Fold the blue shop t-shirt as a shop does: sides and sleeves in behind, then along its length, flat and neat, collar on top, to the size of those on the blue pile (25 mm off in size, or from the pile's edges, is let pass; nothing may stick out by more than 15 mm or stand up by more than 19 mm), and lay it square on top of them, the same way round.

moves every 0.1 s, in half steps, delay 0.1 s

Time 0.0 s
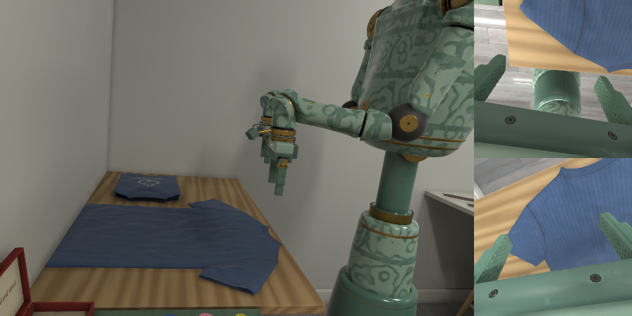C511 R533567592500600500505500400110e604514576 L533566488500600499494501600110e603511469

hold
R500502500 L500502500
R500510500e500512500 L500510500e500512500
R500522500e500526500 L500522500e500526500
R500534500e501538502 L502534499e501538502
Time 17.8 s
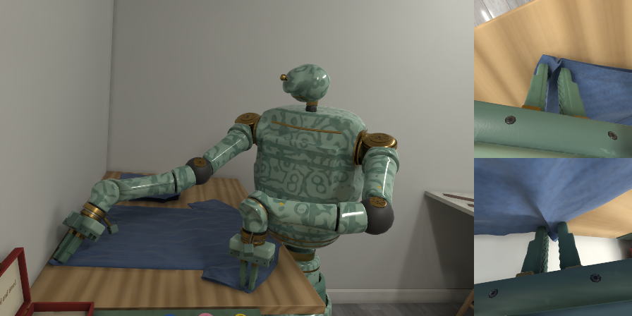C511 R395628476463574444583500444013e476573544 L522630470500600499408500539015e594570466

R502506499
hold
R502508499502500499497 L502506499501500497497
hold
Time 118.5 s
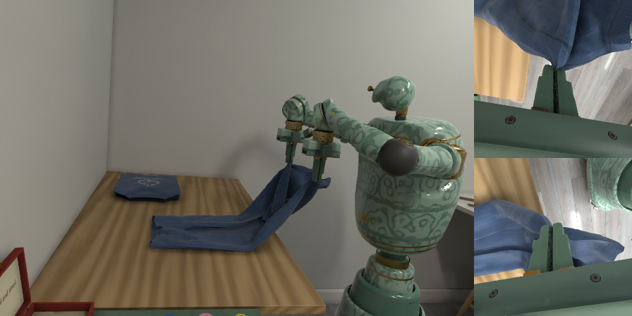C511 R558568599500600500598500520003e568524670 L571569535500600500598500520003e606534475

B511500500
B512500500
B514500500
B515500500
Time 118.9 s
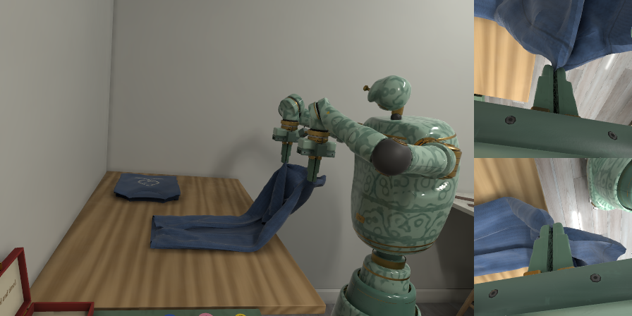C511 R553568598500600500598500520003e564524669 L567569535500600500598500520003e601534474

B517500500
B518500500
B520500500
B521500500
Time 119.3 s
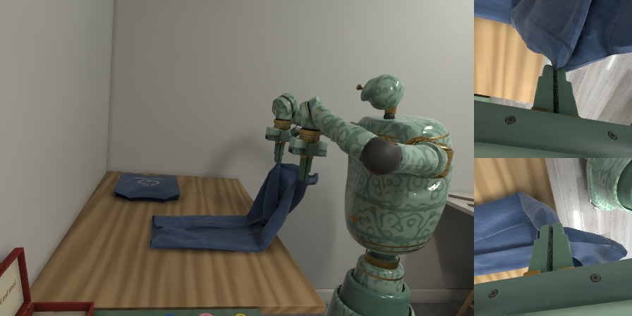C511 R546568596500600500598500520003e557524668 L559569533500600500598500520003e594534473

B522500500
B522500500
B523500500
B524500500
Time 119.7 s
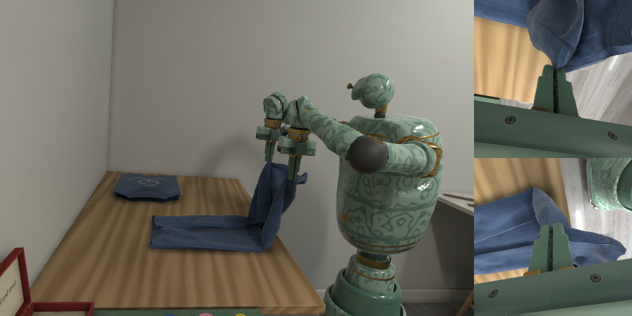C511 R536568594500600500598500520003e548524666 L550569531500600500598500520003e585534471

B525500500
B526500500
B526500500
B526500500
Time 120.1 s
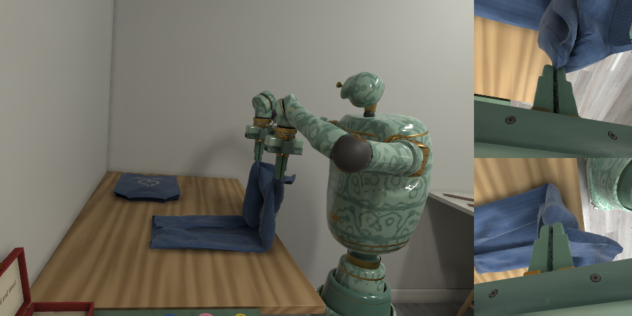C511 R526568592500600500598500520003e537524664 L539569529500600500598500520003e574534469

B526500500
B526500500
B526500500
B526500500
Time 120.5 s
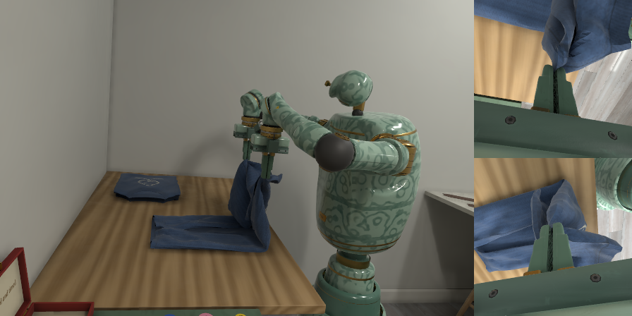C511 R515568590500600500598500520003e526524661 L528569527500600500598500520003e563534467

B525500500
B525500500
B524500500
B523500500
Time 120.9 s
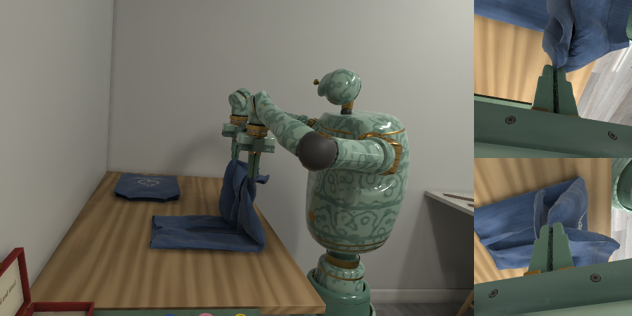C511 R504568588500600500598500520003e515524659 L518568525500600500598500520003e553534464

B522500500
B522500500
B521500500
B519500500
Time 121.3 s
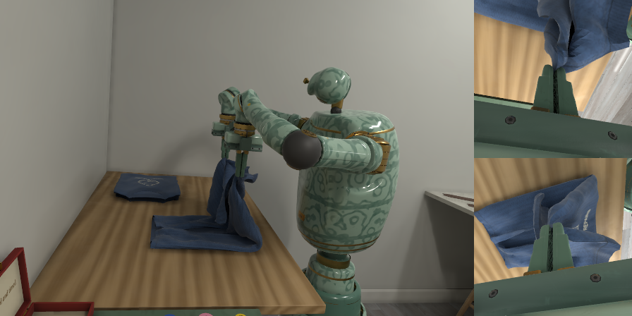C511 R495568586500600500598500520003e506524657 L508568523500600500598500520003e543534462

B517500500
B516500500
B515500501
B513500501
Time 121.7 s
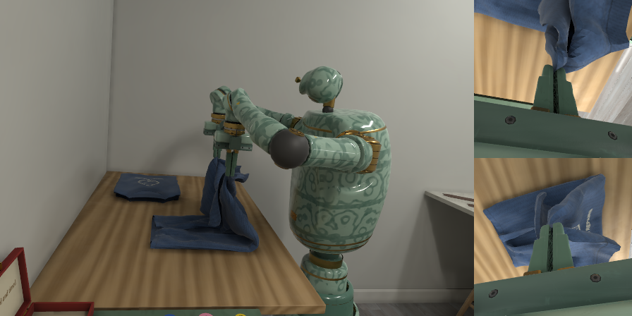C511 R487568584500600500598500520003e498524656 L501568521500600500598500520003e535534461

B512500500
B510500499
B508500500
B506500500
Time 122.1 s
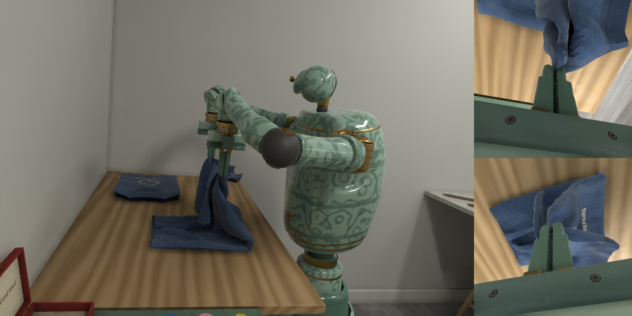C511 R482568583500600500598500520003e493524655 L496569520500600500598500520003e530534460

B505500500
hold
hold
hold
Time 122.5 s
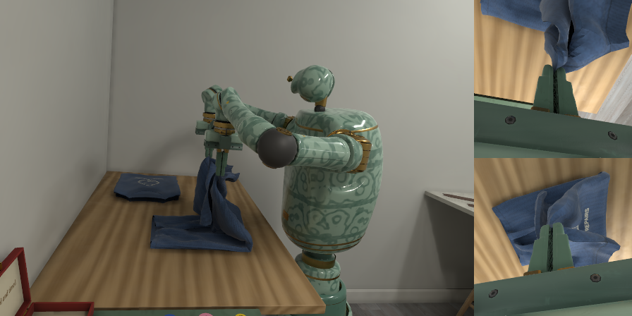C511 R481568583500600500598500520003e491524654 L494569520500600500598500520003e528534459

hold
hold
hold
hold
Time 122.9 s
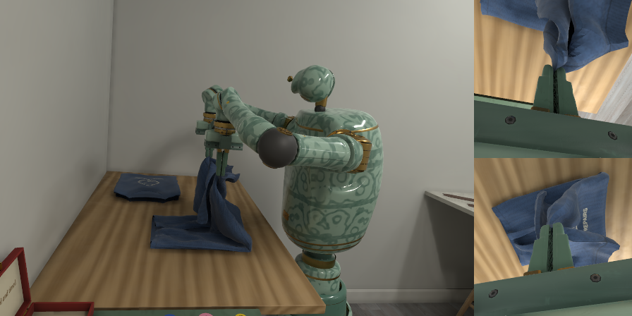C511 R481568583500600500598500520003e491524654 L495569520500600500598500520003e528534459

hold
hold
hold
hold
hold
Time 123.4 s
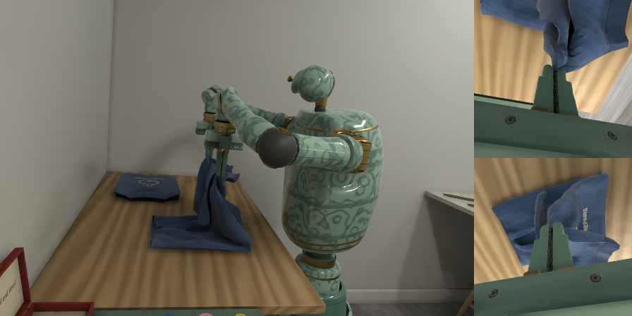C511 R481568583500600500598500520003e491524654 L495569520500600500598500520003e528534459

hold
hold
hold
R512492500500498500500 L505498497
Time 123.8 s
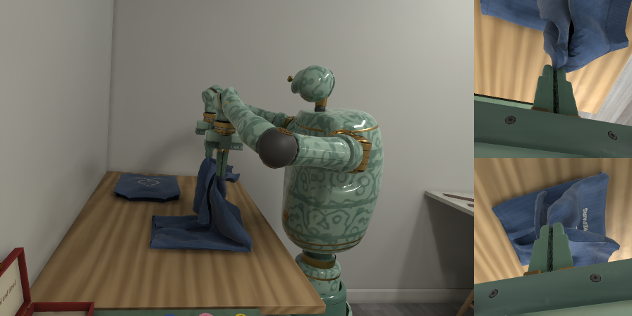C511 R481568583500600500598500520003e491524654 L495569520500600500598500520003e528534459

R523486500500494500500 L508500493
R531482501500492500500 L511500491
R534478499500490500500 L512500488
R536478495500490500500 L512500488
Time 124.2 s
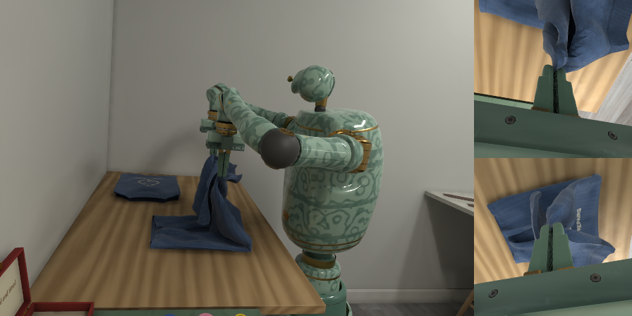C511 R486565583500600500597500524003e492522655 L496569519500600500598500520003e530534458

R541478490500488500500 L512502488
R541480483500488500500 L513504486
R540480474499488498500 L510506485
R536484467499488498500 L510508485
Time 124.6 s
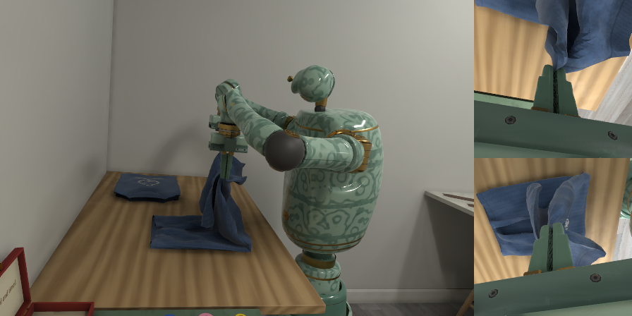C511 R494561581499600500595501532003e492517653 L499569516500600500598501520003e532534455

R533488462500488500500 L508508486
R527494459500488500500 L506510487
R522498457500488500500 L506510487
R514500460500490500500 L505510488
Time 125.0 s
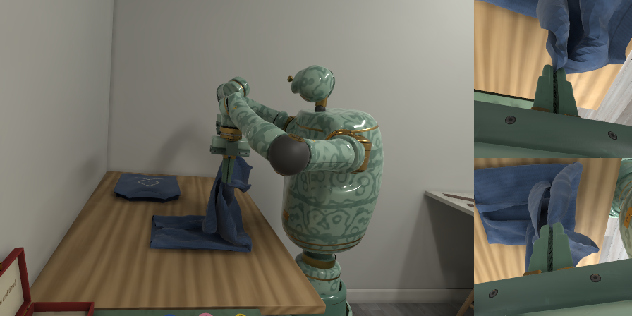C511 R500559573500600500592500540003e491514645 L500571513500600500598500520003e535536453

R510500462498490501500 L505508488
R509502467497492499500 L503508489
R507502473499494498500 L502506492
R503502485500496500500e494510482 L502504496
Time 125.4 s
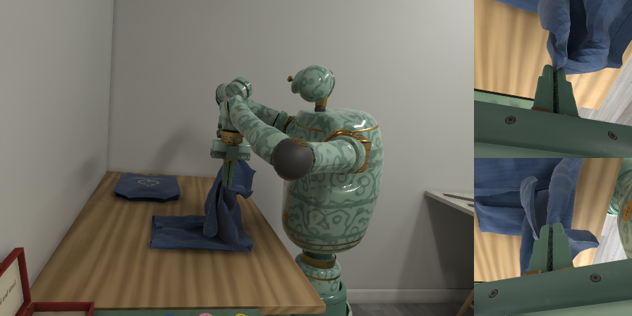C511 R503560565500600500589500546003e490514636 L501574510500600500598500520003e537538451

hold
L501498502
hold
hold
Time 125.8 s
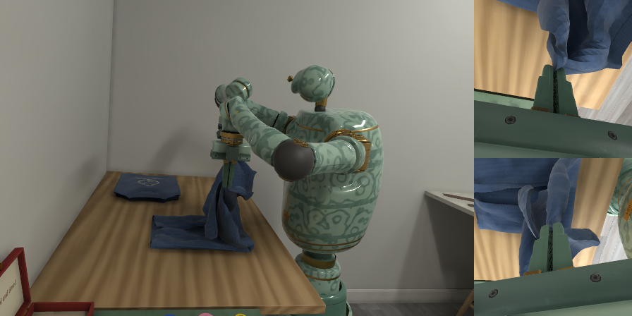C511 R503560563500600500588500548003e489515634 L501574510500600500598500520003e537538451

hold
hold
hold
hold
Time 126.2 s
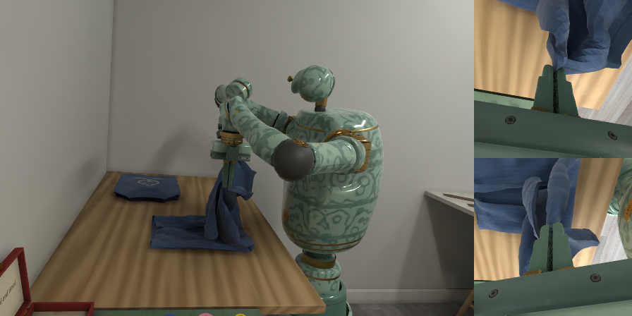C511 R503560563500600500588500548003e489515634 L501574510500600500598500520003e537538451

hold
hold
hold
hold
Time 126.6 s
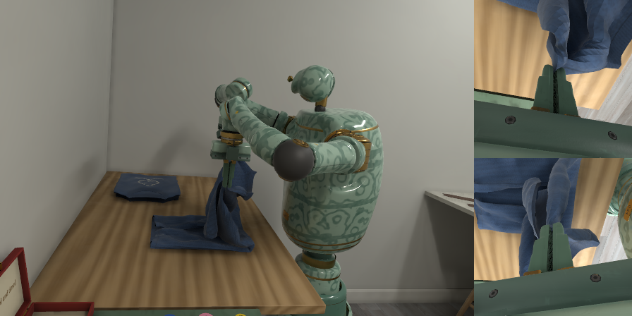C511 R503560563500600500588500548003e489515634 L501574510500600500598500520003e537538451

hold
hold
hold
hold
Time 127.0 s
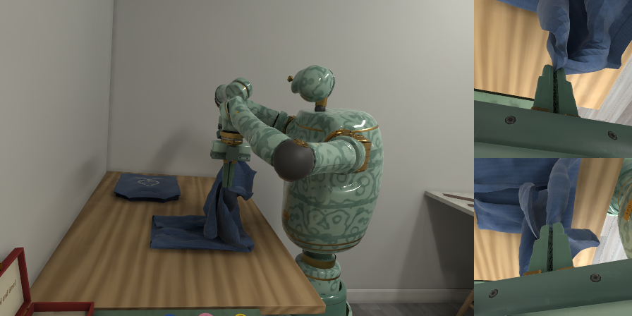C511 R503560563500600500588500548003e489515634 L501574510500600500598500520003e537538451

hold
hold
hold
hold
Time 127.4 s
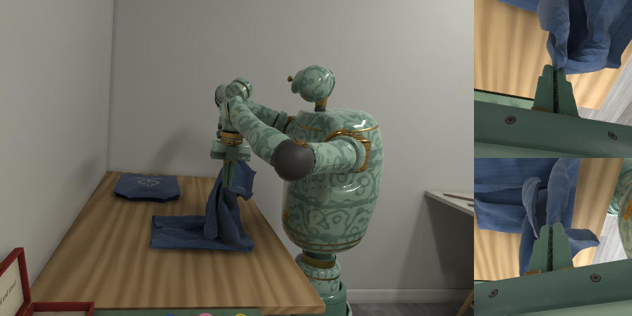C511 R503560563500600500588500548003e489515634 L501574510500600500598500520003e537538451

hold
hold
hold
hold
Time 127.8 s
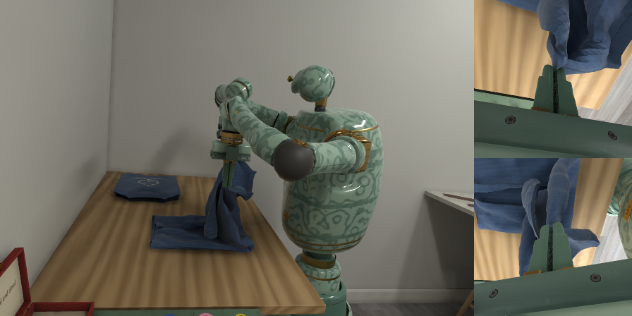C511 R503560563500600500588500548003e489515634 L501574510500600500598500520003e537538451

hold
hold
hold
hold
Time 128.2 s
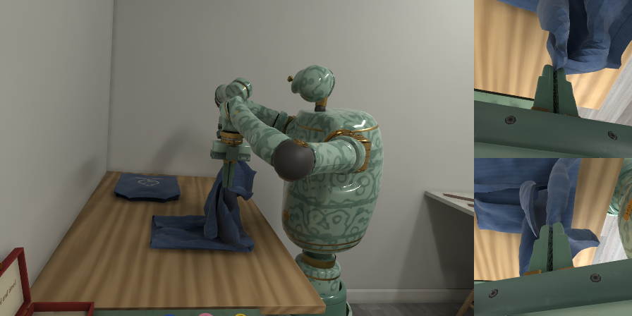C511 R503560563500600500588500548003e489515634 L501574510500600500598500520003e537538451

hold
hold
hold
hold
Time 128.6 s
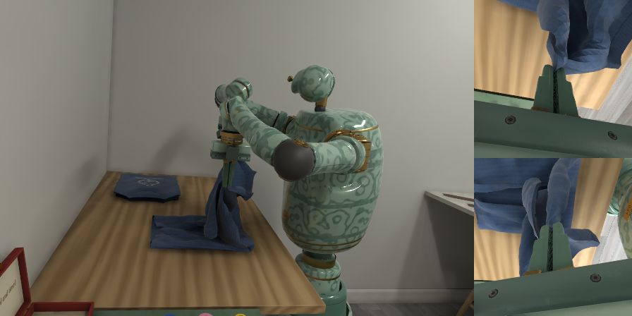C511 R503560563500600500588500548003e489515634 L501574510500600500598500520003e537538451

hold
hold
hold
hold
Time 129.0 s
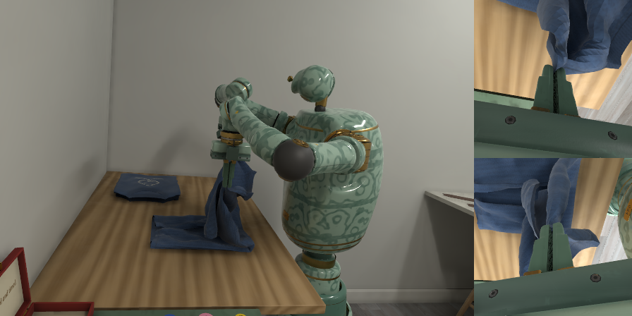C511 R503560563500600500588500548003e489515634 L501574510500600500598500520003e537538451

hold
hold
R498506501 L501494506501500497500
R492512502501502497500 L503488512
R489516504501504497500 L503486517501500497500
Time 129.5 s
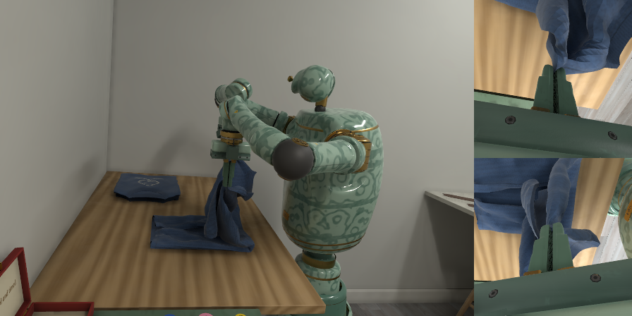C511 R502561563500600500588500548003e489516634 L501573511501600500598499520003e537538451

R487518505501506497500 L504484519501500497500
R486520508 L504482523501500497500
R484520509501504497500 L503482526501500497500
R484520512501506497500 L504480530502500496500
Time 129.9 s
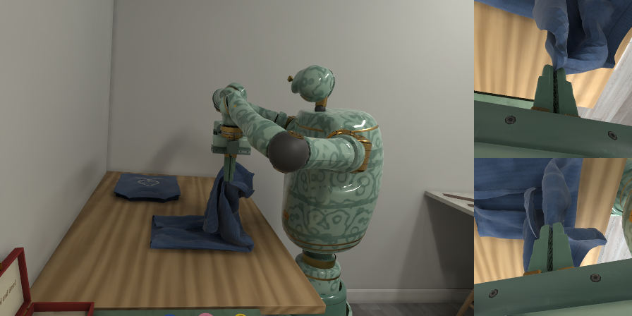C511 R499565564503600501589497545003e488519635 L501570515503600500598497520003e534534454

R482520513501508497500 L506478534501500495500e479484524
R481520516502506496500 L508478537
R480520521502506496500 L505482541501500497500
R479518524502506496500 L500488539501500495500
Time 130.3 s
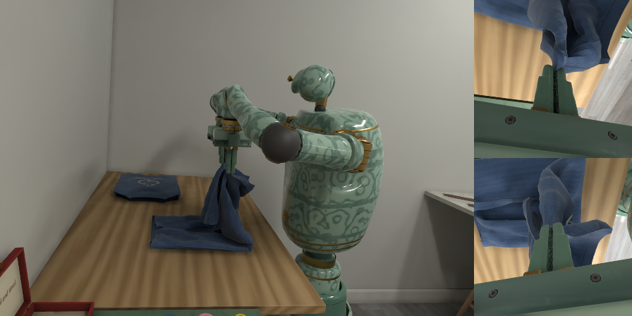C511 R495569567505600502591495540003e488523638 L502566522505600501598495520003e530530458

R477516525501506497500 L493494536501500495500
R478514526501508497500 L485508525502500496500
R478514526501508495500 L477520516502500496500
R476514526501506495500 L471528503501500495500
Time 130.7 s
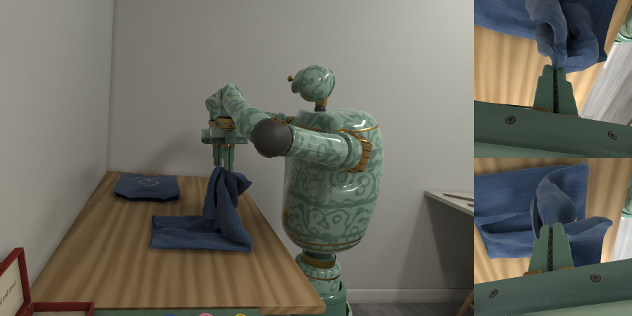C511 R490573573508600502593491535003e488526643 L500566529509600502598490519003e525529464

R473514525502506496500 L471530494
R475514524502508496500 L476530486501500497500
R475514521502508496500 L479526480501500497500
R474514520502506496500 L480524474501500495500e503528494
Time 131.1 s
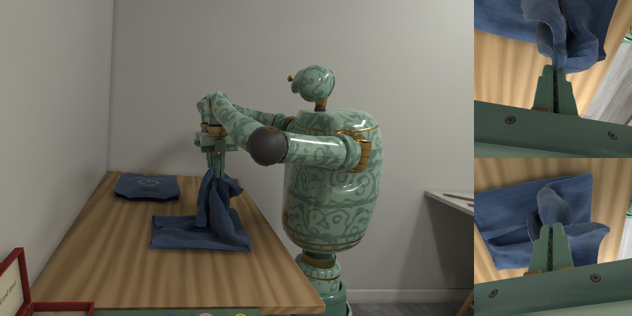C511 R484577578512599503595487530003e488529648 L494573527513599503597487519003e523534466

R474514515502506496500 L482522473e503528494
R475514512501506497500 L484522477501500497500
R477514511501506497500 L485522479501500497500
R476514510501506497500 L486522480500500496500
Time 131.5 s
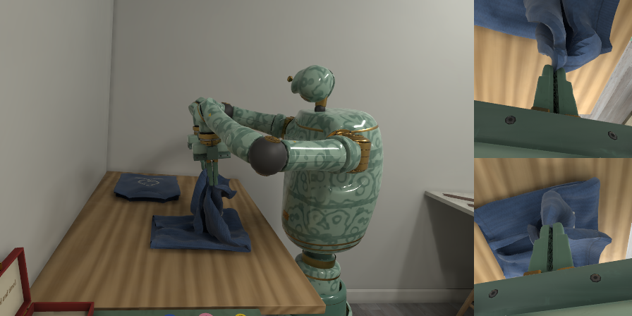C511 R478580581515599503595484525003e488531649 L490578522516599504597484519003e524540465

R476514507501506497500 L484520481
R480514505502506496500 L485518483501500497500
R481512504 L487516486501500497500
R483510503501504497500 L488514488
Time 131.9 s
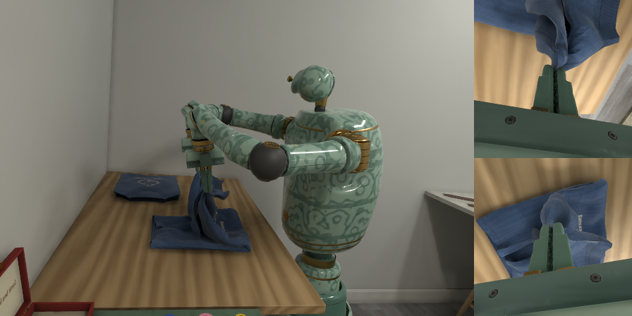C511 R473583583518598504596481521003e488534649 L486582518519598504596481519003e524543464

R486508504 L491514492499500498500
R492506502500502500500 L495508496
hold
L502498499
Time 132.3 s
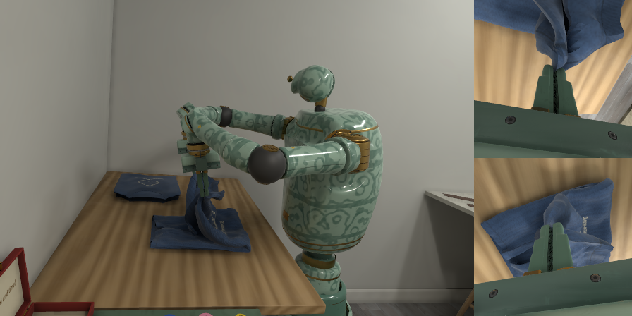C511 R470585583519598504596480519003e488535648 L485585517520598504596480519003e524545465

hold
hold
hold
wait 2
R493504500501500497500 L492504498502500499500
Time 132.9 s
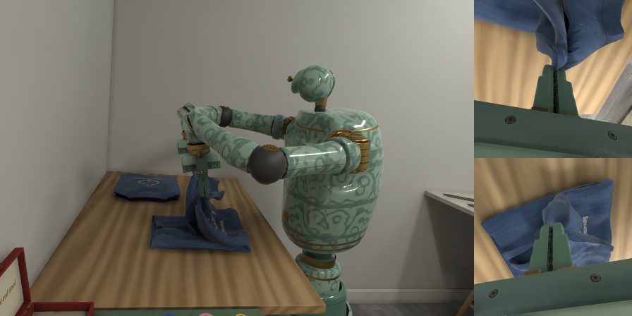C511 R470585583519598504596481519003e488535648 L485585517520598504596480519003e524545465

R482510497 L482510497501500497500
R475516493501500497500 L475516496501500497500
R472518495 L473520497501500497500
R470522497501500497500 L472522495
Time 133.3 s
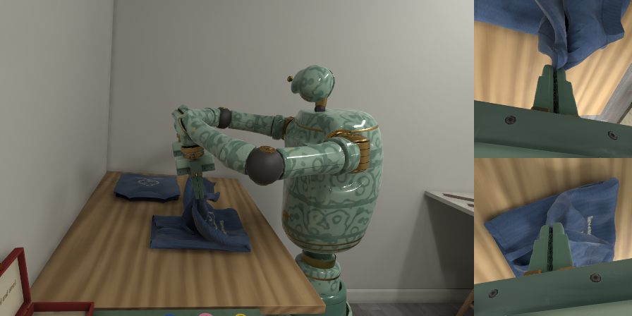C511 R466588582521598504596478519003e487536645 L480587516522598504596478519003e523546467

R469524495 L469524495501500497500
R468528493501502497500 L468526493501500497500
R468530493501502497500 L469530495501500497500
R471532494501500497500 L471532494501500497500
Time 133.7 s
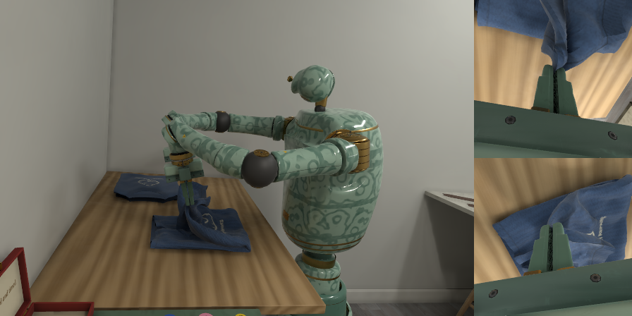C511 R459593581524597505595475519003e486540640 L474593514524597505595475519003e520550471

R474534494501500497500 L472534495501500497500
R477536497501500497500 L475536496501500497500
R479534496501500497500 L479534496501498497500e492526530
R482532497501500497500 L482534497501498497500
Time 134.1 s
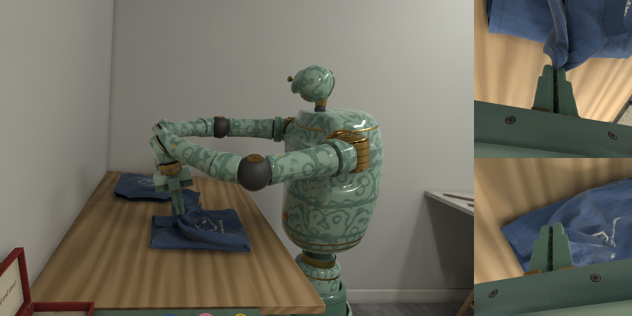C511 R453601580527596505594473519003e486545633 L468601513527596506594472519003e518554478

R484530496501500497500 L485530497499500498500
R486528496 L486526499499500498500
R489522497499500498500 L489522497
R493512500 L495512499
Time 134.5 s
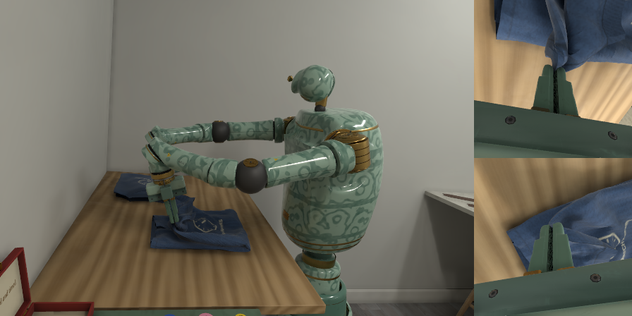C511 R450608579529596506594470519003e486549627 L464607513529595506593470519003e516558484

hold
hold
hold
hold
hold
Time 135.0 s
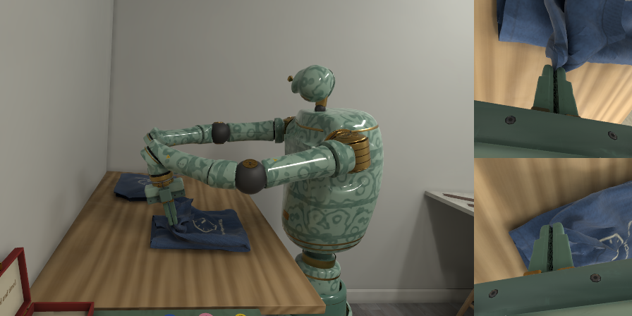C511 R449609579529595505594470519003e486550625 L464608512529596506594471519003e516559485

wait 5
R497504499501500502500 L500504500
R493510500500500504500 L497510499
R487514498500500507500 L495516499501502502500
R486516499499500510500 L493518500500502504500
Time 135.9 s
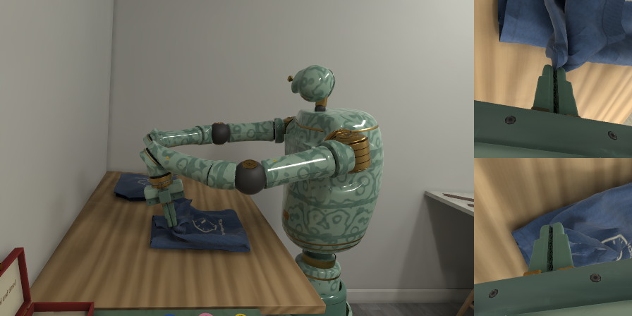C511 R448610578528596506594471519003e486551624 L463610512529596506594470519003e516559486

R487518498499500510500 L495520499
R489520497497500511500 L495520499498500504500
R490522499497500511500 L495520499
R494522501499500510500 L497518499499500503500
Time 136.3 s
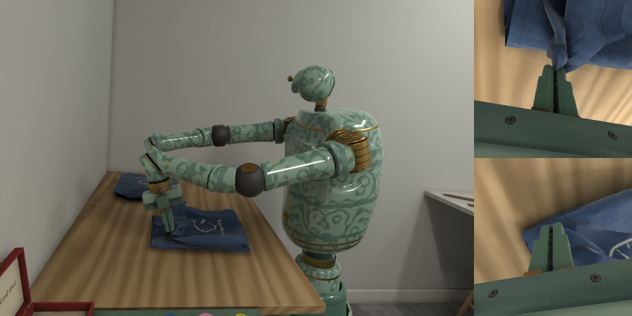C511 R445614578520598504596480519003e487553625 L461615512526596505594473519003e516562488

R497518499498500508500 L500516500500500504500
R499514498499500505511 L500512500
R500508500 L500506500
hold
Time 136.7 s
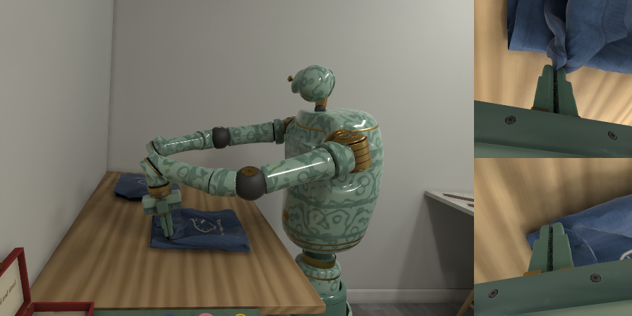C511 R444618578515599503597484520013e487555627 L461618512524597505595475518003e517564488

hold
R502498499501500502510
R502496499
R500494500
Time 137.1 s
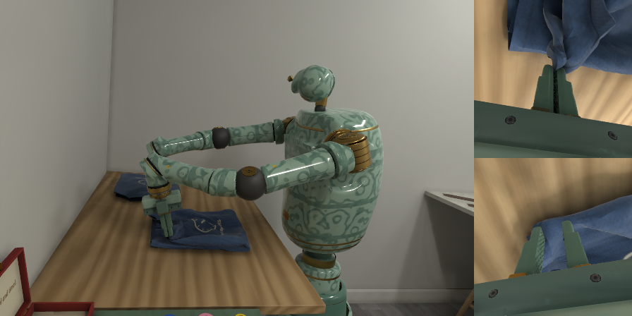C511 R444618578515599504597485519024e487556627 L461618512524597505595475519003e517564488

hold
hold
R503498501
hold
hold
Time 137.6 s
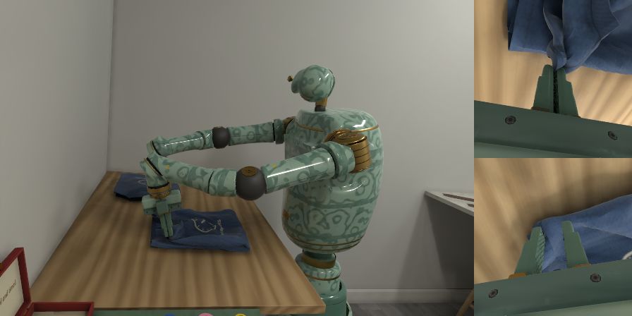C511 R444618578515599504597485519024e487555627 L461618512524597505595475519003e517564488

hold
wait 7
R500488500498502501506 L502500499500500500511
R499478503499502503500 L500500500500500500521
R499468505499500503500 L500496500
